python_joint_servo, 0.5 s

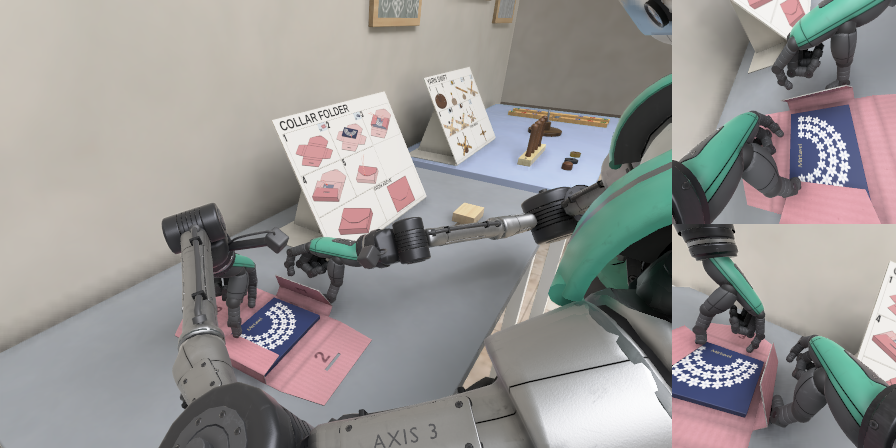R joints 41 34 -62 113 -7 -58 81, 536 -10 845, 39 31 -87, 91 -3 40, 37, tips 14 11 113, 15 83 114, 6 44 74, -10 41 66, -22 39 60. L joints 64 33 -57 80 73 -70 -21, 570 102 839, -11 8 -99, -53 84 13, 47, tips 13 -4 123, 15 -88 124, 6 -43 74, -10 -40 66, -22 -39 59. Torso joints 235. Base. Camera 134 457 1289, 51 -73 -46, -81 -58 1
right.servo_j([0.720, 0.602, -1.078, 1.968, -0.116, -1.013, 1.409])
right.gripper.move(0.037)
right.move_thumb(0.014, 0.011, 0.113)
right.move_index(0.015, 0.083, 0.114)
right.move_middle(0.006, 0.044, 0.074)
right.move_ring(-0.010, 0.041, 0.066)
right.move_little(-0.022, 0.039, 0.060)
left.servo_j([1.113, 0.571, -0.988, 1.388, 1.279, -1.219, -0.372])
left.gripper.move(0.047)
left.move_thumb(0.013, -0.004, 0.123)
left.move_index(0.015, -0.088, 0.124)
left.move_middle(0.006, -0.043, 0.074)
left.move_ring(-0.010, -0.040, 0.066)
left.move_little(-0.022, -0.039, 0.059)
torso.move(0.235)
base.move(0.000, 0.000, 0.000)

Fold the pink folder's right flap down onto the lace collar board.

right.servo_j([0.812, 0.615, -1.131, 1.956, 0.003, -0.935, 1.226])
right.gripper.move(0.038)
right.move_thumb(0.015, 0.011, 0.113)
right.move_index(0.015, 0.084, 0.115)
right.move_ring(-0.010, 0.040, 0.066)
right.move_little(-0.021, 0.040, 0.060)
left.servo_j([1.099, 0.574, -0.986, 1.384, 1.283, -1.203, -0.387])
left.gripper.move(0.046)
left.move_thumb(0.012, -0.005, 0.123)
left.move_index(0.015, -0.089, 0.124)
left.move_ring(-0.010, -0.040, 0.067)
left.move_little(-0.021, -0.039, 0.059)
